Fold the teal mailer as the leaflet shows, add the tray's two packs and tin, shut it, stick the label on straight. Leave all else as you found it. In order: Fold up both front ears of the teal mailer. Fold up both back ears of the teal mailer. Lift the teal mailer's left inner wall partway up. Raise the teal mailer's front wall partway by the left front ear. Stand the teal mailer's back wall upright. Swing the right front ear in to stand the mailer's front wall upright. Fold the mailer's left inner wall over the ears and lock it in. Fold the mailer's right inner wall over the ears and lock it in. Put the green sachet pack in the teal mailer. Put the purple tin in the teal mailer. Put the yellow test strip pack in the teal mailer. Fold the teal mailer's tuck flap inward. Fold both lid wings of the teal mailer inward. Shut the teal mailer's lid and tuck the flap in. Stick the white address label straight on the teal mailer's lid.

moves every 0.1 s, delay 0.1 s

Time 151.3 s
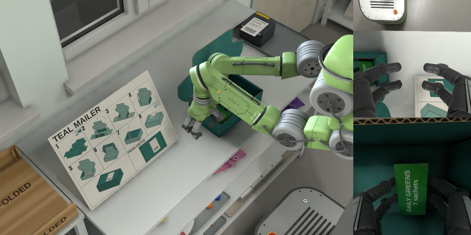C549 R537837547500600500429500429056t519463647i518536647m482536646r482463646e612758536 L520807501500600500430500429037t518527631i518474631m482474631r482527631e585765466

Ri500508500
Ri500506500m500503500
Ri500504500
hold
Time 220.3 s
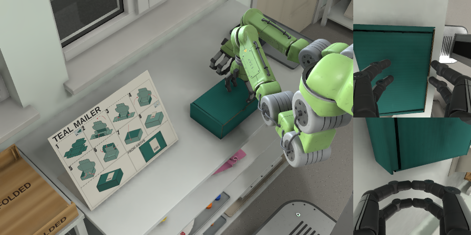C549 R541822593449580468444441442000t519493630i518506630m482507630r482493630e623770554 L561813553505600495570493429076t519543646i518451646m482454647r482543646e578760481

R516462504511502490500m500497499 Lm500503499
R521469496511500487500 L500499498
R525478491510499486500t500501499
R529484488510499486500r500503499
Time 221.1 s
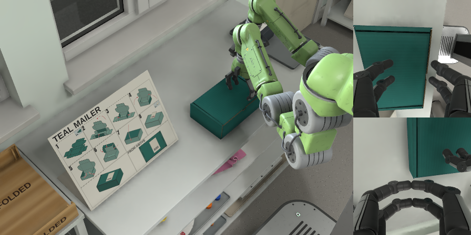C549 R564804589481598496430484431000t519492630i518505630m482506630r482494630e627770541 L561811552505600495570493429072t519543646i518456646m482456646r482543646e578760481

R504499497501499497500 L500500499
hold
hold
hold
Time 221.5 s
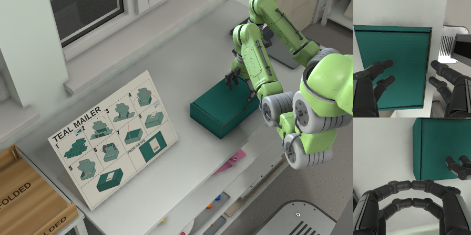C549 R564804588484599497430486430000t519492630i518506630m482506630r482494630e627770541 L561812552505600495570493429072t519543646i518456646m482456646r482543646e578760481

R501499498
hold
L501500499
L501500499
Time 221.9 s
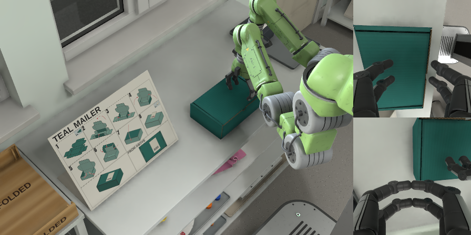C549 R565804588484599497430486430000t519492630i518506630m482506630r482494630e627770540 L561812552505600495570493429072t519543646i518456646m482456646r482543646e578760481

hold
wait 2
Rt500497504i500503504m500503504r500497504
Rt500480515i500522516m500523516r500477516
Rt500456519i500547519m500549519r500451519
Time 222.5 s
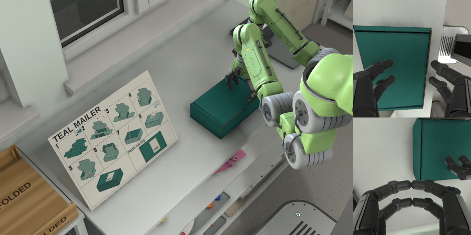C549 R565804588484599497430486430009t519486637i518511637m482513637r482487637e627770541 L561812552505600495570493429072t519543646i518456646m482456646r482543646e578760481

Rt500446512i500559511m500561511r500439511
Rt500458501m500543501r500457501
Rt500477497i500523497m500523496r500477496
Rt500490497i500511497r500492497
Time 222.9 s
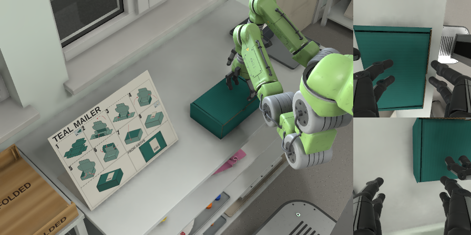C549 R565804588484599496430486430123t519430648i518569649m482571648r482429648e627770541 L561812552505600495570493429072t519543646i518456646m482456646r482543646e578760481

Rt500496499
Rt500497499i500503499r500499499
R503499498t500504500i500498499m500498499r500502499 L499499497500501500500t500498497i500503497m500502497r500498497
R522499496501500497500t500514500i500492500m500492500r500508500 L490497486501511500500t500496496i500504498m500503498r500497498
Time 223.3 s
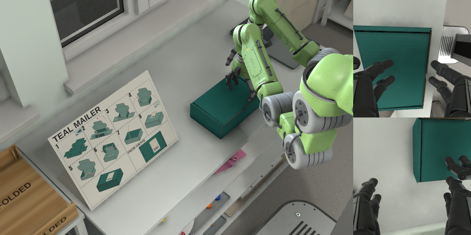C549 R565804588484599497430486430126t519426647i518573647m482574647r482426647e627770540 L561812552505600495570493429070t519543645i518457646m482457646r482542645e578760481

R545500493501500494500i500489500m500488500r500512500 L479495473501523500500t500494499i500509499m500509499r500491499
R557499490501501493500t500509500i500489500m500489500r500511500 L474494466501529500500t500498496i500503495m500503495r500497495
R559499490502501493500t500506499i500490499m500490499r500511499 L473494465501530500500t500496491i500505490m500505490r500495490
R559499491502500493500t500504500i500490500m500490500r500511500 L473495466501530500500t500491488i500507488m500507488r500493488
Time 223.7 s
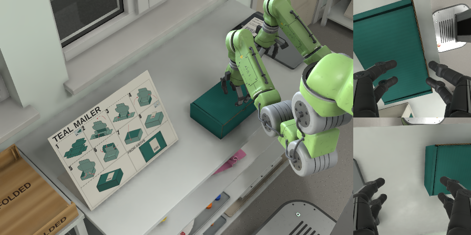C549 R587804585492600499428494431101t519441647i518559647m482559647r482441647e639771532 L550809539503600496537495407057t519537639i518465639m482464639r482535639e577763472

R556500492501500492500t500504500i500489500m500489500r500511500 L473496467501529500500t500491491i500509491m500509491r500491491
R536500495t500505500i500488500m500488500r500512500 L472496467501529500500t500494496i500510496m500509496r500491496
R513500498500500497500t500507500i500489500m500489500r500511500 L472495467501530500500i500509499m500508499r500492499
Rt500508500i500489500m500489500r500512500 L472495466501530500500t500498500i500506500
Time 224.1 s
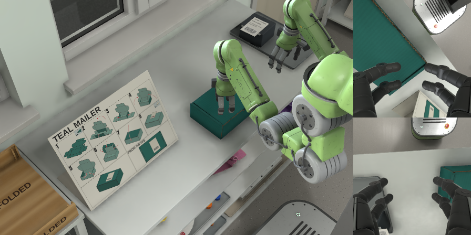C549 R603804583499600500428499431081t519448647i518545647m482545647r482455647e647770526 L538807525502600498493498400036t519528631i518476631m482475631r482525631e575767463

Rt500509500i500488500m500488500r500512500 L473495466500530500500t500495500i500507500m500507500r500494500
Rt500509500i500488500m500488500r500512500 L474495466500530500500t500491500r500495500
Rt500509500i500488500m500488500r500512500 L473494466501530500500t500495500i500506500m500506500r500495500
Rt500510500i500488500m500488500r500512500e503479496 L473495466501529500500t500497500i500506500m500506500r500495500e498489487
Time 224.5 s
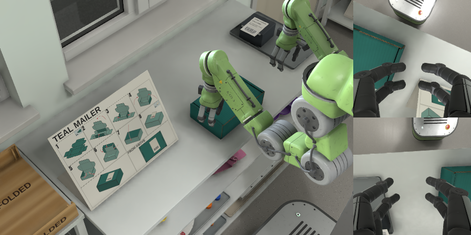C549 R603804583500600500428500430056t519459647i518531647m482532647r482469647e647770526 L526805510501600499450500414022t519521631i518483631m482482631r482518631e574769457

Rt500512500i500494500m500494500r500505500 L474495468501528500500t500497500i500506500m500506500r500495500e499485488
Rt500512500i500494500m500494500r500506500 L484497479500519501500t500496500i500506500m500506500r500495500
Rt500512500i500496500m500496500 L495498493500507501500t500495500i500506500m500506500r500495500
Rt500503499i500491498m500491498r500508498 Lt500495500i500506500m500506500r500495500
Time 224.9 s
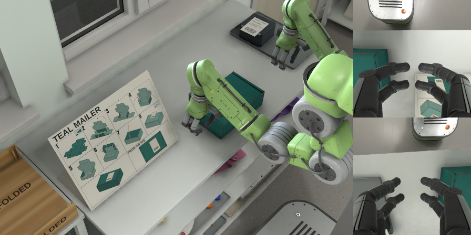C549 R603804583500600500428500430032t519474647i518523647m482523647r482478647e647770526 L518804501501600500428501431011t519516631i518490631m482489631r482512631e573765454

Rt500501500i500498500m500498500r500501500e503479496 Lt500495499i500506499m500506499r500495499
Rt500502499i500498499m500498499r500502499 Lt500495499m500505499r500495499
Rt500509498i500491497m500491497r500509497 Lt500495500r500495500
R498499509501503503500t500503500i500502500m500502500r500498500 Lt500496500i500501500
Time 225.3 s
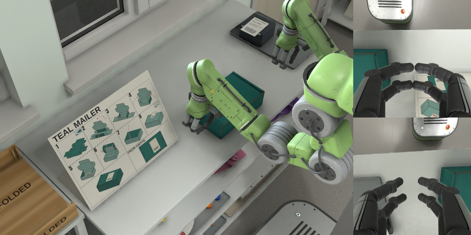C549 R603804583500600500428500430022t519479645i518517645m482517645r482483645e647770526 L518804501501600500428500431000t519510630i518495630m482494631r482508631e573765454

R491498530504510508500t500502500i500496499m500496499r500504499e494502515 Lt500495500
R486498548506515512500t500498502i500506502m500506502r500494502 Lt500495500r500497499
R486498555508517514500 Lt500498498i500504497m500505497r500495497
R489497555508519517500 Lt500498498i500505497
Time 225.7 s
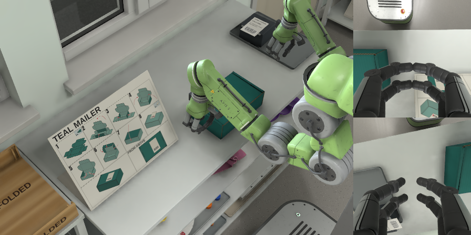C549 R597804601486599509417493445023t519479647i518519646m482519646r482481646e644772535 L518804501501600500428500430000t519507631i518494631m482494631r482506631e573765454

R494496554508520519500 Lr500495497
R500495552509522522500
R507495549509523525500
R514496543507523528500 Lr500495498
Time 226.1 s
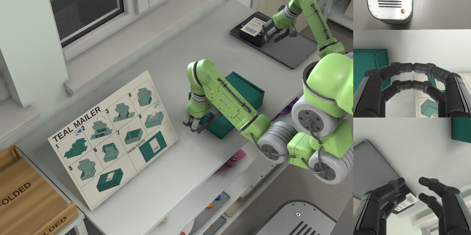C549 R596802624462588527409469471025t519479647i518521647m482521647r482479647e647776541 L518804502501600500428500430000t519507631i518495631m482494631r482506631e574765454

R520497537506522530500 Lt500498499i500504498
R523497530505521530500 Lt500499499r500496498
R525497525504518530500
R521498517503514524500 Li500503498m500504497
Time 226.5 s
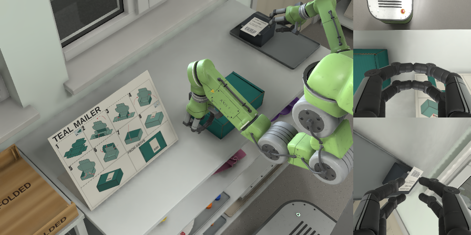C549 R604800639439564547426433494025t519479647i518521647m482521647r482479647e656782537 L518804502501600500428500430000t519508631i518495630m482494631r482506631e573765454

R512498508502507513500
R503499501501502504500 Lm500504498
Lr500497498
R500500498 Lm500503498
